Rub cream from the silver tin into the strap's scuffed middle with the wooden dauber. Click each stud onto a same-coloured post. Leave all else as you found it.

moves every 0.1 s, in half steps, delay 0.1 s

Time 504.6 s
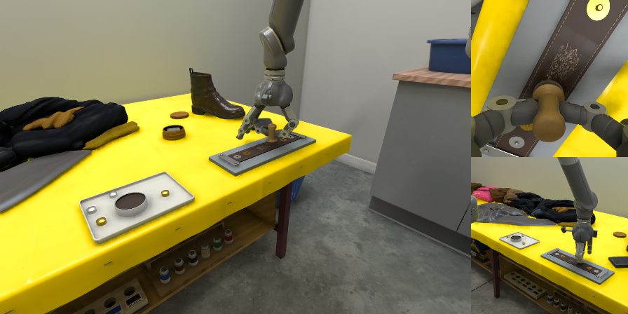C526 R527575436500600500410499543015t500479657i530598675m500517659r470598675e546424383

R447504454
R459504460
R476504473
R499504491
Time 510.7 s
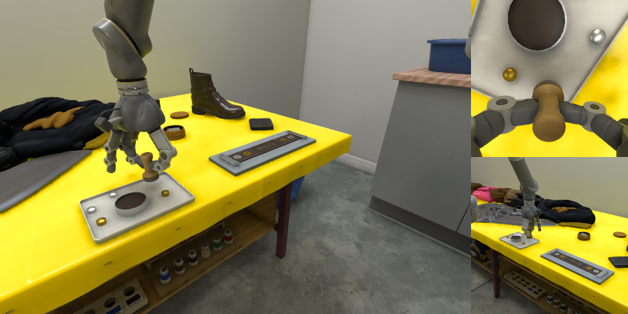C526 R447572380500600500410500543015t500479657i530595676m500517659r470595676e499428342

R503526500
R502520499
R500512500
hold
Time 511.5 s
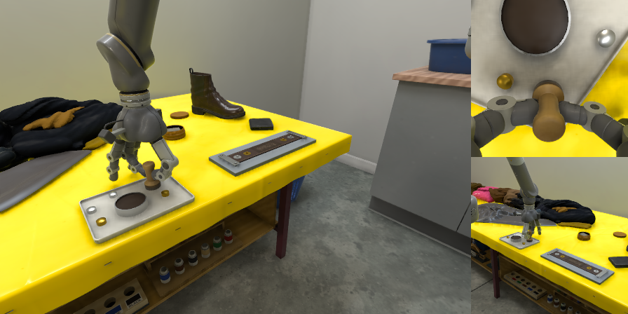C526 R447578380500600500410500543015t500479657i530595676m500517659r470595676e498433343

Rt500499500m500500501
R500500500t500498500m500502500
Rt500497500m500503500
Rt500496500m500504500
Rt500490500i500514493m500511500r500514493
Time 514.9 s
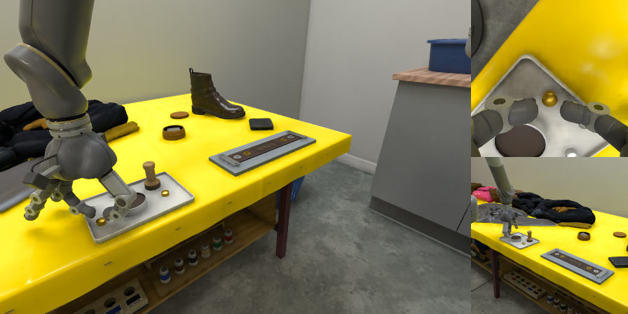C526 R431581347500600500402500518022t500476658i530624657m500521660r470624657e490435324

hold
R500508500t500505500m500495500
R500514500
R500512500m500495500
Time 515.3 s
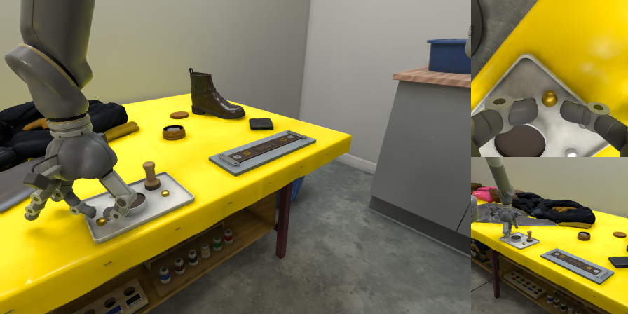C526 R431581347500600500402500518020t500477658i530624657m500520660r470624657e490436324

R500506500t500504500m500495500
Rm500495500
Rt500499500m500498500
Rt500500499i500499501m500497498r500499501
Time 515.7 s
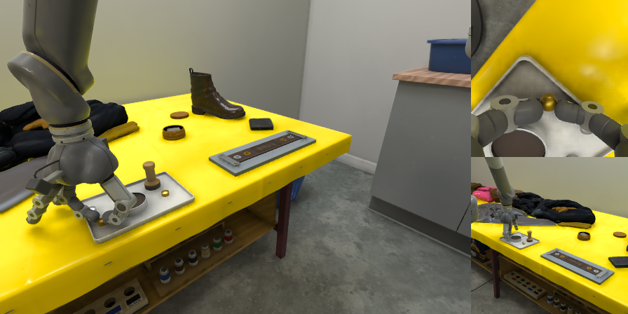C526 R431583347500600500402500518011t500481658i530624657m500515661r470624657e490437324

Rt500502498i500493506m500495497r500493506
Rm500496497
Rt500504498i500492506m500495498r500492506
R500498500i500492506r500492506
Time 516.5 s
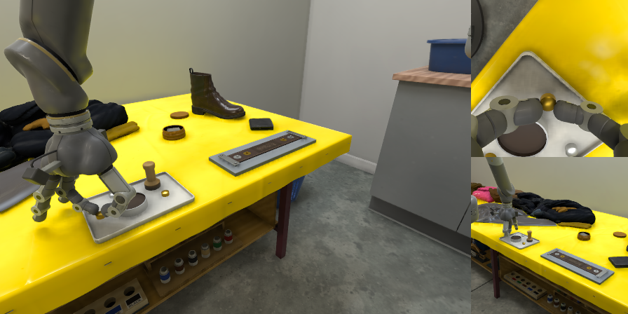C526 R432577347500600500402500519010t500481658i530609669m500514660r470609669e491434324

R541422540500516500500i500492504r500492504
R560442555499524498500
R572470569499530498500
R577490575499530498500
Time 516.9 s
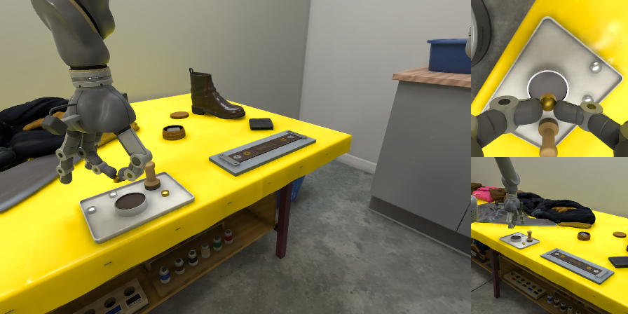C526 R442562357499600501406499533010t500481658i530601673m500514660r470601673e498419327

R578498574499530498500
R578500574499532498500
R578500574500532500500
R579500576500530500500
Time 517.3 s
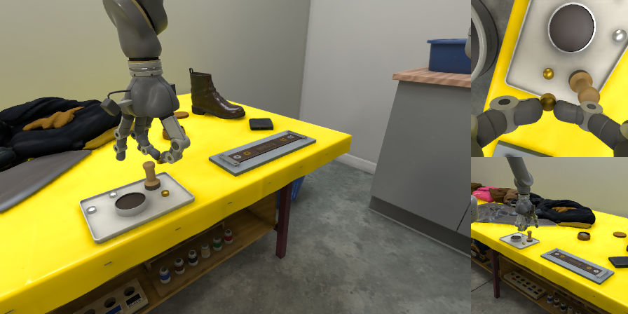C526 R460562374500600500416500555010t500481658i530600673m500514660r470600673e505413336

R579500576499530498500
R577502575500530500500
R577504573502530499500
R578504574502532499500e525502538
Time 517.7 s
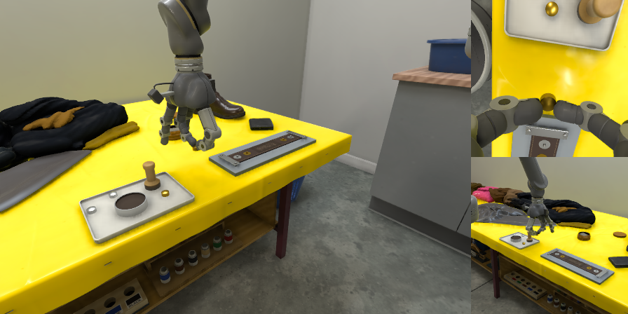C526 R479562393500600500434500575010t500481658i530600673m500514660r470600673e513411349

R577508575500532500500e528508542
R578514574500530500500e528514546
R577520573500530500500
R572526569500528500500
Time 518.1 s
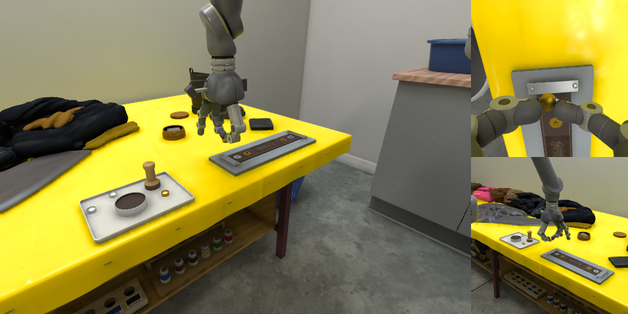C526 R495565407500600500451500587010t500481658i530600673m500514660r470600673e518413356

R560538555500524500500
R545544542500518500500
R526538526502510499500
R510528510503504500500
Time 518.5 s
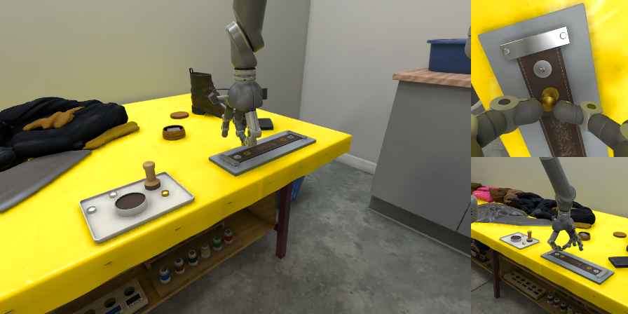C526 R506573418500600499466501594010t500481658i530600673m500514660r470600673e523420367

R504516502
hold
hold
hold
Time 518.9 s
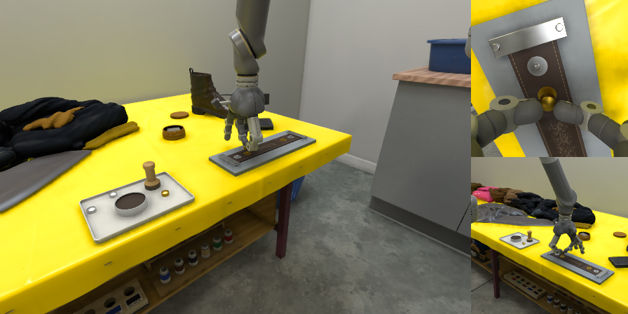C526 R507576419500600500467500594010t500481658i530600673m500514660r470600673e524423369

hold
R502508499
R504514499
R504516499
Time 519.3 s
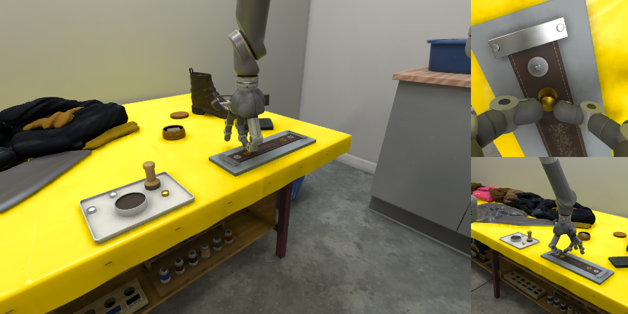C526 R508578419500600500467500594010t500481658i530600673m500514660r470600673e524424369

R500512500
R500510500
R500510500
R500512500
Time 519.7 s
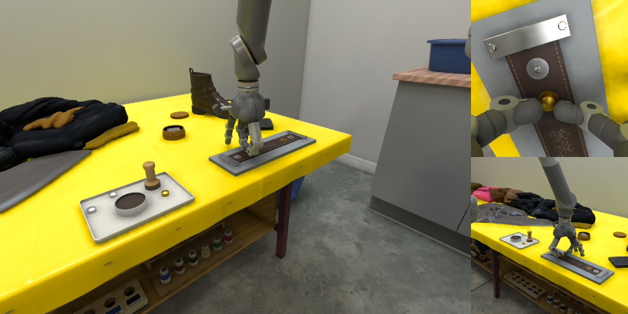C526 R508580419500600500467500594010t500481658i530600673m500514660r470600673e523426370

R500516500
R500520500
R502524499
hold
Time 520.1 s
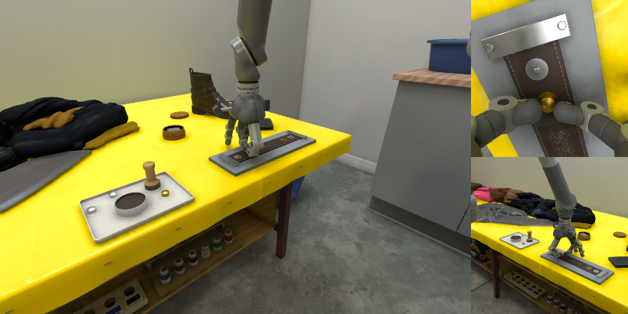C526 R508580419500600500467499594011t500480656i530600673m500514658r470600673e523427371

hold
R500508500t500503500m500496500
R500496500t500501500m500498500
R500496497t500499500m500501500
R500496497t500498499m500502499
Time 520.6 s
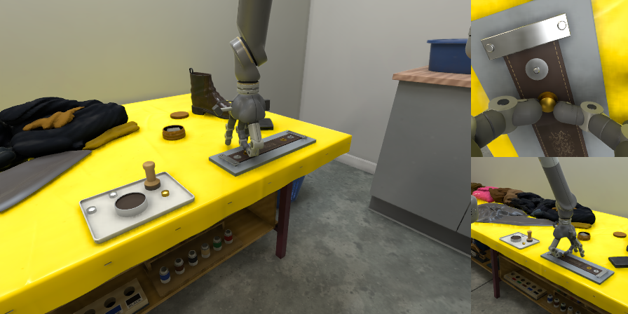C526 R508580419500600500467500594011t500480657i530600673m500514659r470600673e524426370

R500498500t500497499m500503499
hold
R500498500t500498501i500508496m500504501r500508496
R494490492500504500500i500514492r500514492
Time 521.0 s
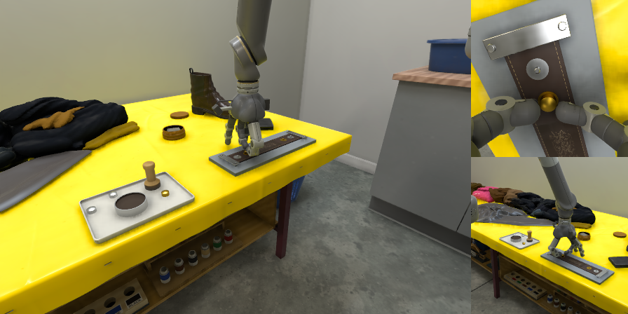C526 R508580419500600500467500594016t500478656i530600673m500517658r470600673e523426370

R484480485500508500500i500516490m500503502r500516490
R463476465500514500500t500499501i500514490m500502501r500515490
R442478443500520500500i500511491m500502501r500511491
R430484430499522498500i500508494r500508494
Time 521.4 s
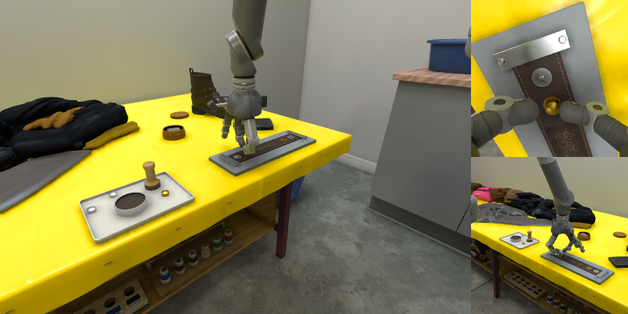C526 R504576415500600500473500596020t500477657i530616664m500520660r470616664e521423366

R426490428499524498500i500505496
R423496425500526500500
R425498426500526500500r500501499
R423500425500524500500i500503497
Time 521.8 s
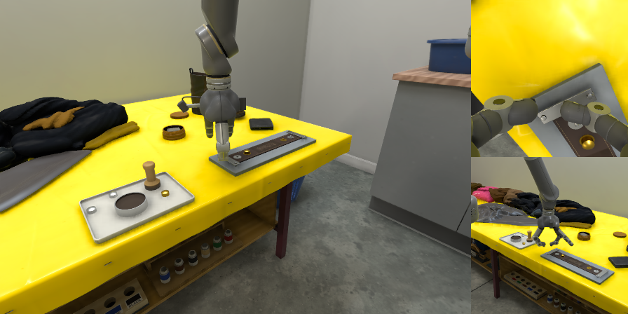C526 R485574397500600500494500600022t500476657i530622659m500521660r470624657e507421348

R425504426500524500500
R425508426500524500500
R426510428500524500500
R435516434500522500500
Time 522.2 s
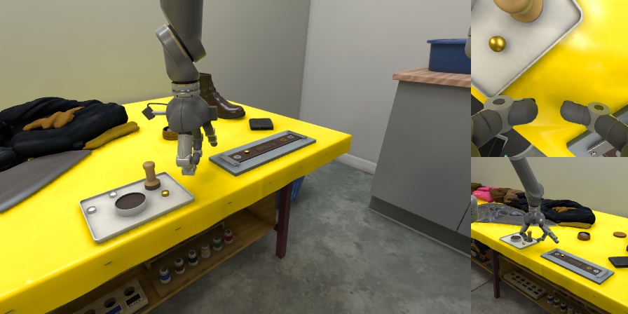C526 R471574383500600500511500599022t500476657i530622659m500521660r470625657e499423336

R447522447500518500500
R465524466500512500500
R481522484501508502500
R494514495500504503500
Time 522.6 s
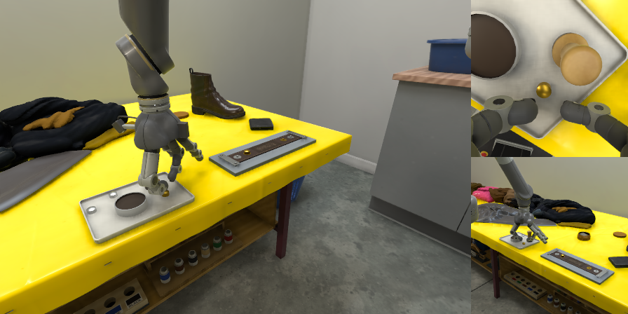C526 R459579371501600500525500597022t500476657i530623659m500521660r470625657e493429325

hold
R500500500500500500500
hold
R500500500
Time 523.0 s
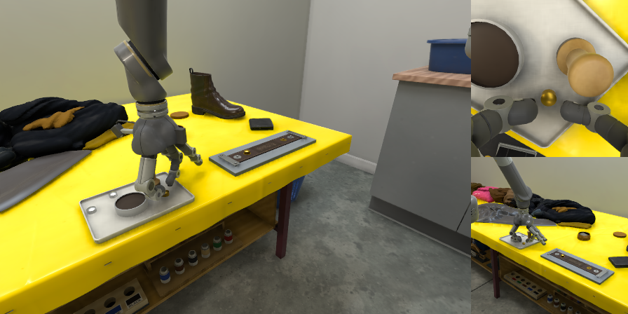C526 R458581370500600500527500596022t500476657i530623659m500521660r470625657e492431325

hold
hold
R501506502t500505500i500502498m500495500
R501514502
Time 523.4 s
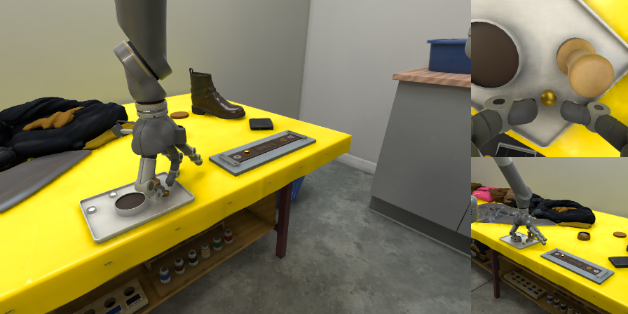C526 R458581370500600500527500596022t500476657i530623659m500521660r470625657e492431325

R501512502m500495500
R500508500t500504500m500495500
Rm500495500
Rt500503500m500495500
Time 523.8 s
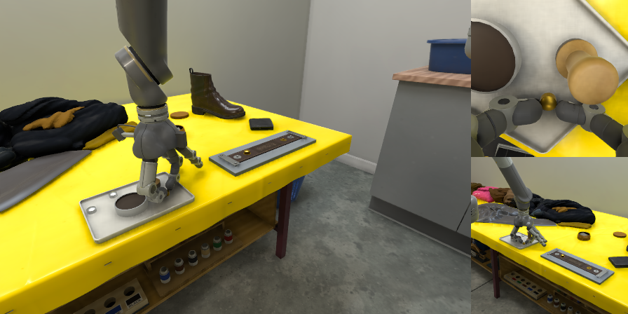C526 R458583370500600500527500596011t500481658i530622660m500515660r470625657e491433325

Rt500500499m500498499r500499501
Rt500502498i500499500m500496497r500494505
Ri500496504r500493506
Rt500504498i500494505m500495497r500493506
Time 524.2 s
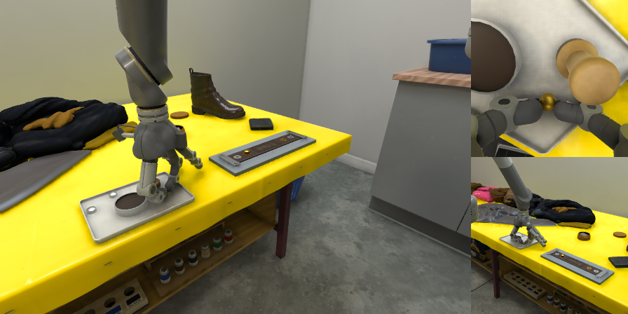C526 R458583370500600500527500596011t500481658i530619662m500514660r470622659e491432326

R501498502i500495504r500492506
R504484505500496500500i500495503r500492506
R510468510500490500500i500496503r500492506
R529456526500482500500r500492505
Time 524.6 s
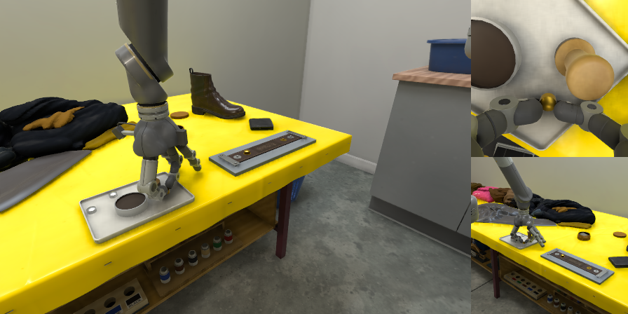C526 R459580372500600500523500597011t500481658i530612667m500514660r470612667e493429326

R549450544500476500500i500495503m500495498r500493504
R564458558500474500500i500498501
R572470566499472498500r500495503
R576480568499470498500i500497502r500495503
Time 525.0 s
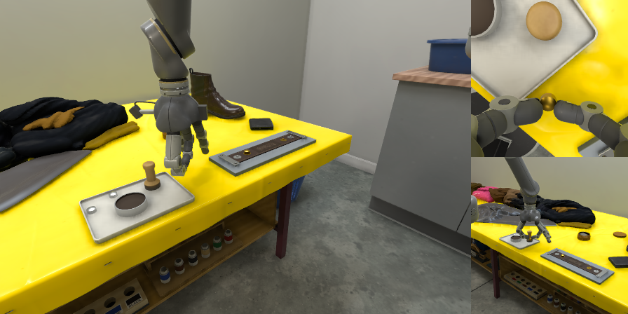C526 R470571381500600501507499600011t500481658i530609669m500515660r470605671e499421333

R575486569500472500500
R576488571500472500500e543486560
R576492568499472498500
R576496568499472498500
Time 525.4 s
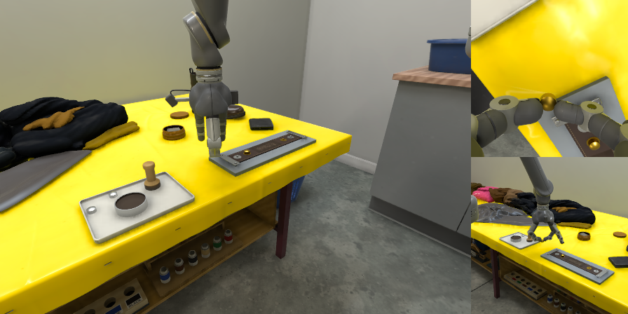C526 R489568399500600500481500598011t500481658i530606671m500515660r470601674e512416350

R578498570500474500500
R578500570500474500500
R578500570500472500500
R575502569500472500500
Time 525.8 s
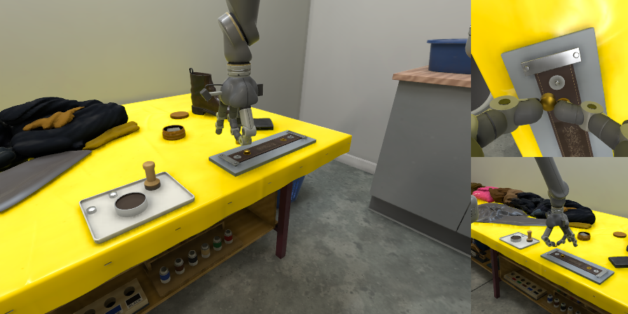C526 R504568412500600500463500593011t500481658i530606672m500515660r470601674e521415361

R576502571500472500500
R576504568500472500500
R576506571500472500500
R575510569500472500500
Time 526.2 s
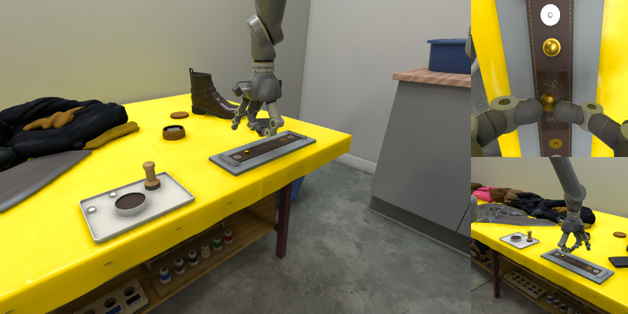C526 R521569428500600500443500582011t500481658i530605672m500515660r470601674e534417373

R574514565502474499500
R563518556503476500500
R550522545501480502500
R531522529500486500500
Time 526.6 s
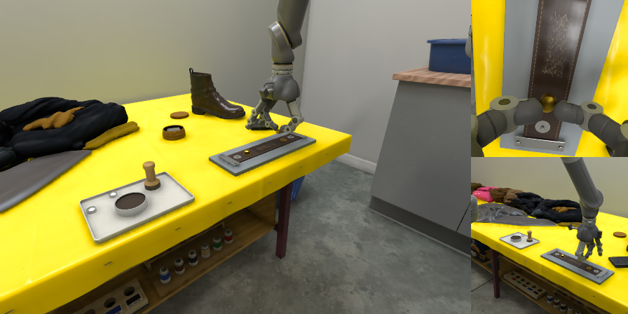C526 R536572441500600500428500570011t500481658i530605672m500515660r470601674e546423382

R515522514500492500500
R505512504
hold
R500498500502500499500
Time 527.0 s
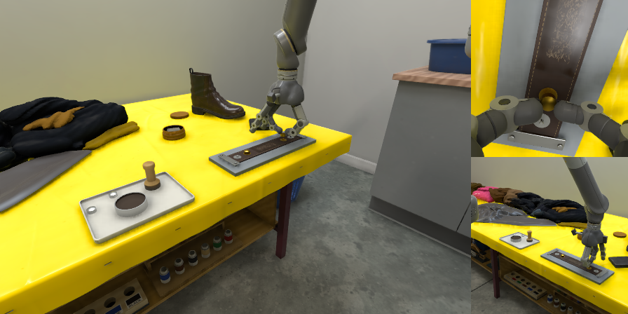C526 R539576444500600500424500566011t500481658i530605672m500515660r470601674e550428386

hold
hold
R502508503
R505516504
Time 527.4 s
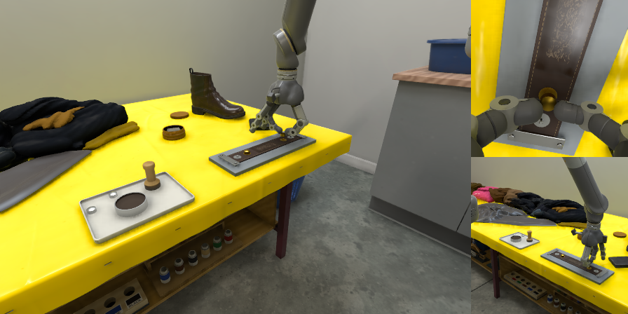C526 R539576444500600500424500565011t500481658i530605672m500515660r470601674e550428386

R502516503
R500512500
R500510500
R500510500
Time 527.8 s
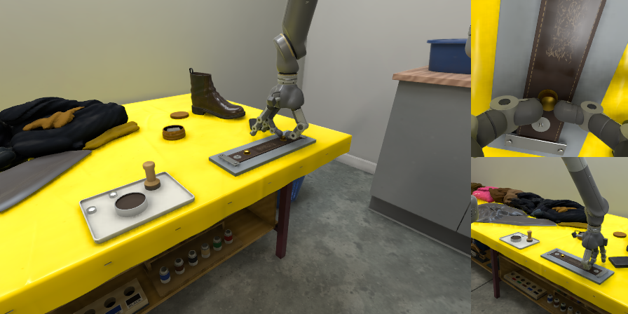C526 R540579445500600500424500565011t500481658i530605672m500515660r470601674e550430387

R500512500
R500516500
R500520500
R500522500
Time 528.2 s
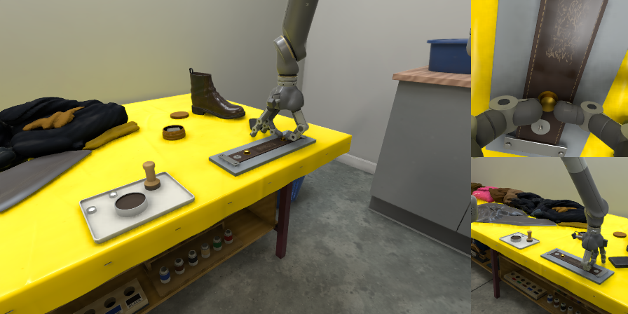C526 R540580445500600500424500566011t500480657i530605672m500514659r470601674e550432387

R500522500
hold
hold
hold
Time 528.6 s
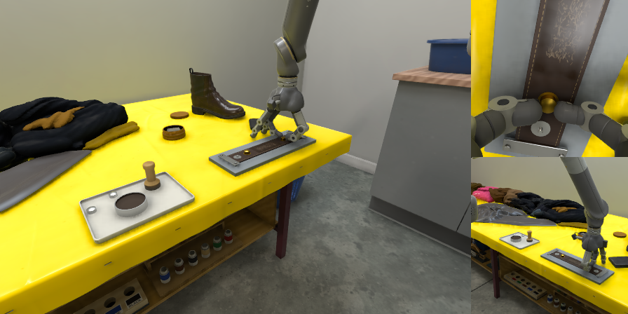C526 R540581445500600500424500566011t500480656i530605672m500515659r470601674e550432388

R499502498t500503500m500495499
R499490498t500501500m500498500
R499490498t500499499m500501499
Rt500497499m500502499
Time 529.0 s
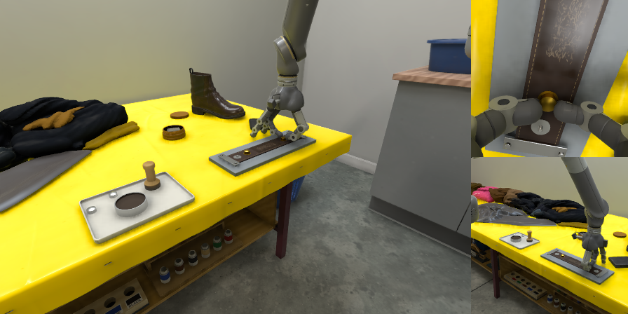C526 R540580445500600500424500566011t500480657i530605672m500515659r470601674e550431387

Rt500496500m500504500
Rt500497501i500506496m500505501r500508495
R500498500i500512492m500505501r500515490
R498486497500494500500i500512491r500516489
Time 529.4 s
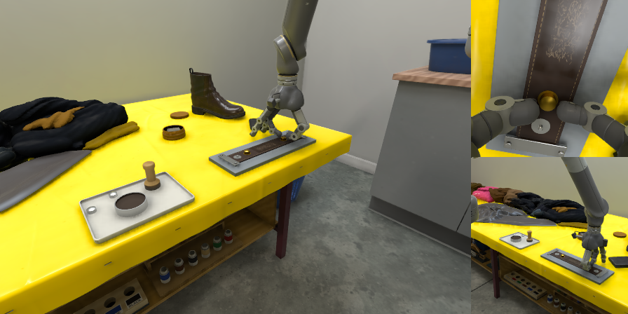C526 R540580445500600500424500565018t500477657i530608670m500518659r470604672e550431387

R491468494500490500500i500511492r500515489
R473450483500484500500i500509492r500510492
R452440468500476500500i500507494r500507494
R433444455500470500500r500505496
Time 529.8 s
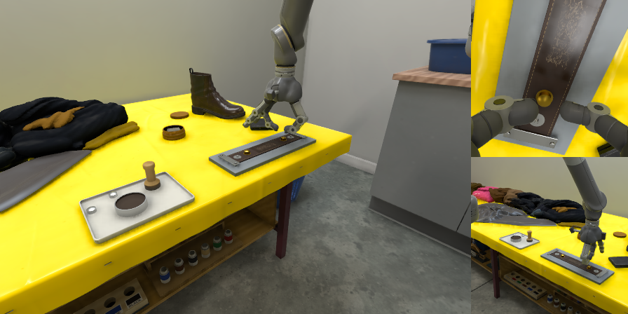C526 R534570441500600501417500555021t500477657i530622659m500521660r470621659e549422383

R420458447498470501500
R417472444499470498500i500501499
R413478442499470498500
R411482441499470498500
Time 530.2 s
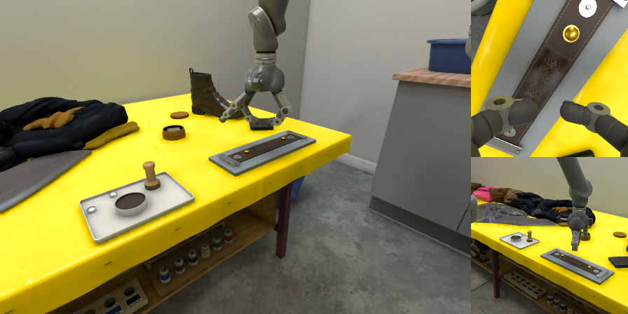C526 R518563431500600501407500537021t500477657i530624657m500521660r470625657e543415377

R413488442500470500500
R413492442498470501500
R412494440498470501500
R411496441500470500500
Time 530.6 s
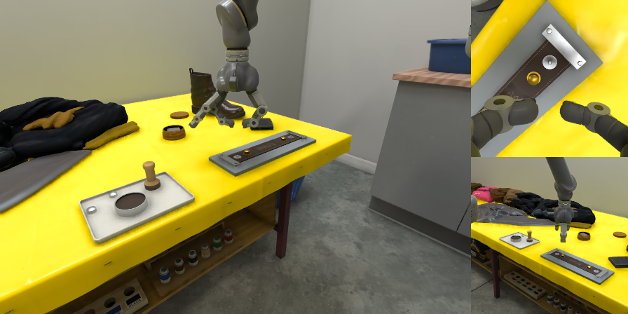C526 R499560417500600500401500514021t500477657i530624657m500521660r470625657e534412369

R411498441500470500500
R411498441500470500500e453508465
R413498442500468500500
R412500440500470500500
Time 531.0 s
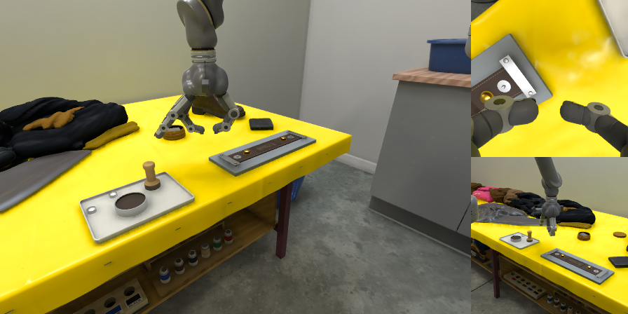C526 R479560404500600500400500490021t500477657i530624657m500521660r470625657e524413362

R411500441500470500500
R411500441500470500500
R411500441498470501500
R413500442498470501500
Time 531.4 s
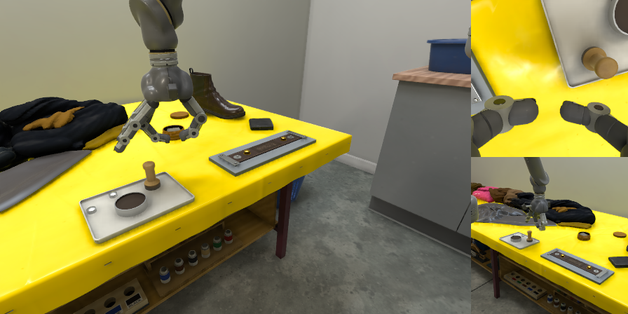C526 R459560391501600500406501467021t500477657i530624657m500521660r470625657e515416355

R413500442501470502500
R412504440501470502500
R413510442500470500500
R424534449500470500500
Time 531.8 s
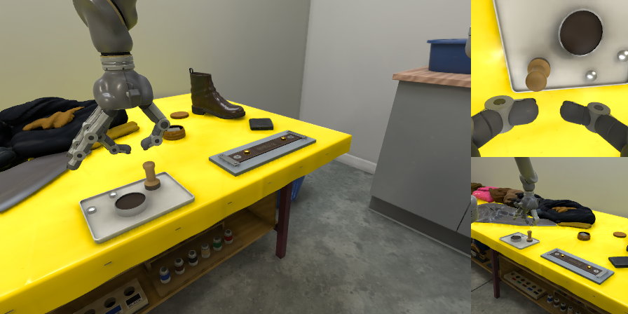C526 R439560378500600500416500446021t500477657i530624657m500521660r470625657e506423349

R435560458501470502500
R457574472500474503500
R477574485500478503500
R492558496500482503500
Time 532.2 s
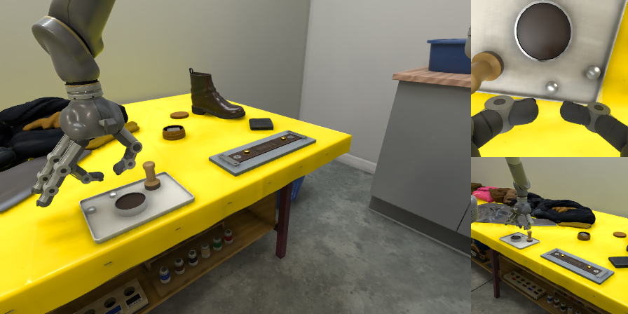C526 R427575369501600500431500428021t500477657i530624657m500521660r470625657e497441345

R497538500501488502500
R500518500
hold
hold
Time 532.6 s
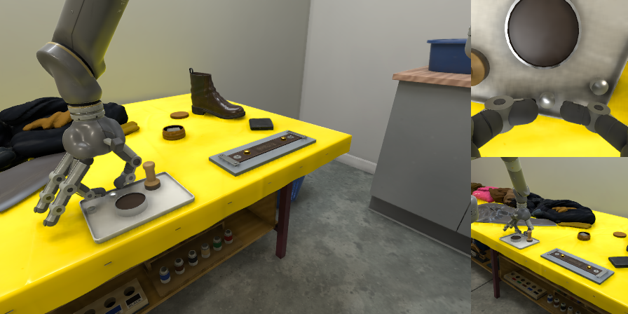C526 R426581369500600500435500424021t500477657i530624657m500521660r470625657e496446346

hold
hold
R500508500t500505501m500496501
R501514502
R501512502m500495500
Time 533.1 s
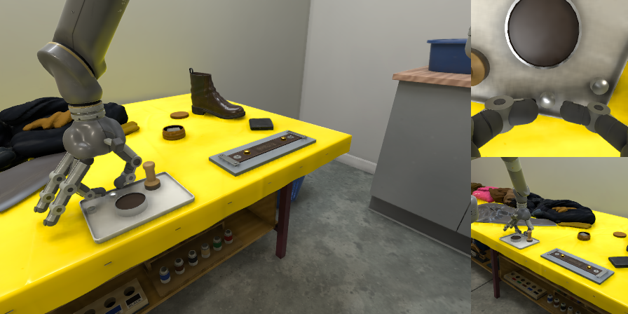C526 R426581369500600500434500424020t500477657i530624657m500521660r470625657e496446346

R500506500t500504500m500495500
R500504500t500503500m500495500
R500502500t500504500m500495500
Rt500500499m500498499r500499501
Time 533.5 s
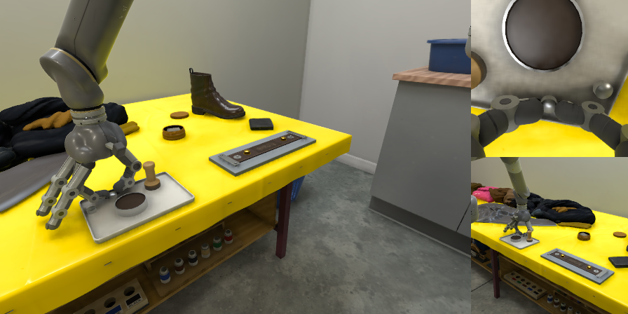C526 R426583369500600500434500424011t500482658i530624657m500515660r470625657e496447346

Rt500502498i500494505m500495497r500494505
Rt500502497i500493506r500493506
Rt500504498i500492506m500494497r500492506
R500498500i500492506r500492506
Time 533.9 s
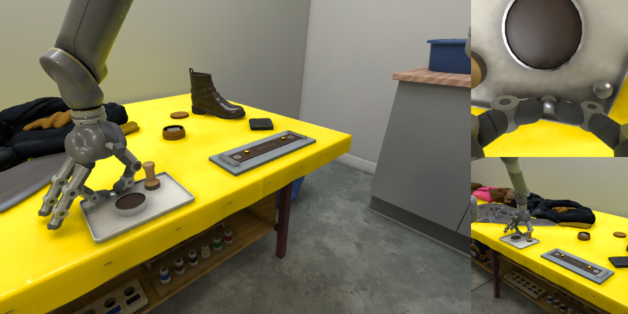C526 R426583369500600500434500424010t500481658i530621660m500515660r470620660e496447346

R500484500500506500500i500492506r500492506
R503466500500512500500i500492505r500492505
R508440504500522500500i500492505r500492505
R514420509500532500500i500492505r500492505
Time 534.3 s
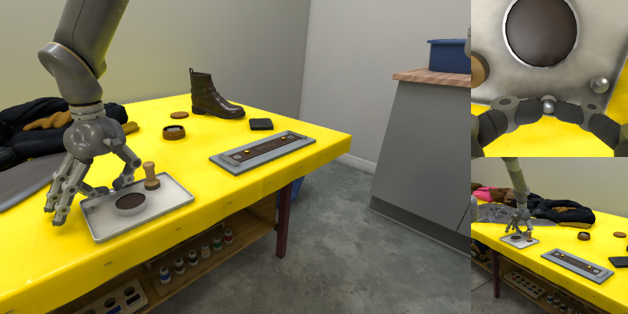C526 R427579369500600500431500427010t500481658i530611667m500515660r470611667e496444345

R527414517499536498500i500493504r500493504
R545424524499536498500i500494504r500494504
R561446537499538498500
R576468547499538498500
